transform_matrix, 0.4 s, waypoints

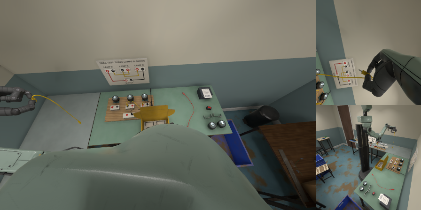R 175 606 571, 71 -38 -59, 66 65 38, 0, tips 23 42 130, 26 65 131, 9 54 76, -14 52 67. Base. Camera 94 21 950, 48 15 -86, 31 -95 0
matrix: -0.244 0.657 0.713 0.175 0.656 0.653 -0.377 0.606 -0.714 0.376 -0.591 0.571; gripper: 0.000; thumb: 0.023 0.042 0.130; index: 0.026 0.065 0.131; middle: 0.009 0.054 0.076; ring: -0.014 0.052 0.067
base: 0.000 0.000 0.000

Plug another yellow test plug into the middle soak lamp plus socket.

matrix: -0.246 0.658 0.712 0.175 0.655 0.654 -0.378 0.606 -0.715 0.373 -0.592 0.572; thumb: 0.023 0.049 0.126; index: 0.027 0.056 0.125
base: 0.000 0.000 0.001
